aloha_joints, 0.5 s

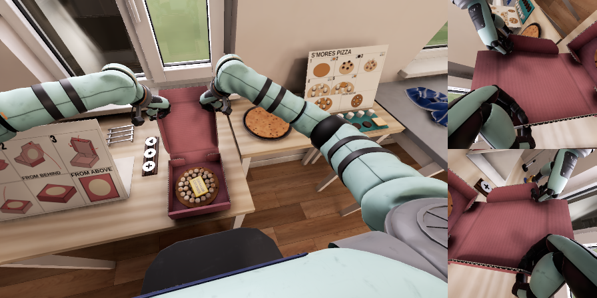R joints 59 32 -42 92 77 -93 18, 550 -80 1066, 20 -27 -94, 53 84 -12, 0, tips 11 29 91, 17 41 89, 5 38 53. L joints 80 50 -77 93 88 -61 16, 553 108 1067, 21 26 -94, -50 86 13, 0, tips 12 -25 92, 17 -36 88, 5 -37 53. Torso joints 358. Base. Head -12 52. Camera 82 -16 1480, 58 -13 -81, -21 -98 1
[1.397, 0.867, -1.339, 1.621, 1.535, -1.072, 0.273, 0.00, 0.012, -0.025, 0.092, 0.017, -0.036, 0.088, 0.005, -0.037, 0.053, 1.021, 0.561, -0.725, 1.600, 1.346, -1.624, 0.320, 0.00, 0.011, 0.029, 0.091, 0.017, 0.041, 0.089, 0.005, 0.038, 0.053, 0.358, 0.000, 0.000, 0.000, -0.209, 0.908]

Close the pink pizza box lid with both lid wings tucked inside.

[1.422, 0.827, -1.360, 1.608, 1.520, -1.118, 0.386, 0.00, 0.016, -0.034, 0.085, 0.019, -0.028, 0.083, 0.005, -0.037, 0.053, 1.058, 0.523, -0.756, 1.570, 1.337, -1.676, 0.423, 0.00, 0.016, 0.044, 0.083, 0.018, 0.036, 0.085, 0.005, 0.038, 0.053, 0.358, 0.000, 0.000, 0.000, -0.209, 0.909]
